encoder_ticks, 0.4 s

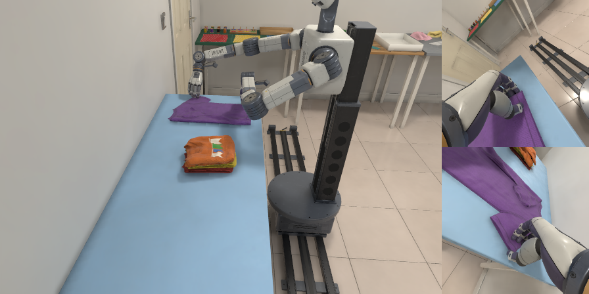R joints 73 26 -82 32 121 -72 -93, 684 -241 16, 6 0 -100, 7 100 1, 26, tips 16 26 124, 21 66 125, 4 68 125, -13 65 122, -28 67 109. L joints 60 13 -87 102 64 -55 -5, 373 -138 15, 0 0 -100, 3 100 0, 24, tips 15 -28 124, 21 -67 125, 4 -68 125, -12 -65 122, -28 -67 109. Torso joints 654. Base. Camera 428 1546 816, 5 -83 -55, -100 -7 1
2878,2345,1110,2408,3419,1233,994,26,16,26,124,21,66,125,4,68,125,-13,65,122,-28,67,109,2732,2201,1058,3214,2772,1420,1993,24,15,-28,124,21,-67,125,4,-68,125,-12,-65,122,-28,-67,109,654,0,0,2048

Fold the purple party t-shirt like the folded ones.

2876,2343,1110,2415,3416,1239,1001,15,16,35,123,21,62,125,4,64,125,-13,59,122,-28,62,109,2729,2210,1058,3218,2774,1423,1988,4,16,-42,121,21,-58,123,4,-62,124,-12,-61,122,-28,-63,109,654,0,0,2048
